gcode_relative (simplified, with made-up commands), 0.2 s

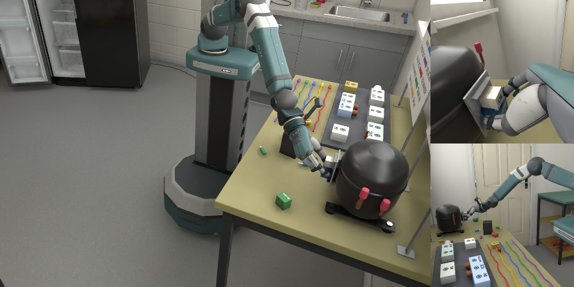R 596 585 81, 2 79 -61, 100 -3 -1, 16, tips 19 25 125, 20 66 126, 6 45 63. Base. Camera 1388 560 643, -77 -30 -57, -40 92 5

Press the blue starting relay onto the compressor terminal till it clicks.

G91 G1 X-0.4 Y5.0 Z0.1 A0.2 B1.1 C-0.5 S0.3
M100 (base) -0.1 0.0 0.0
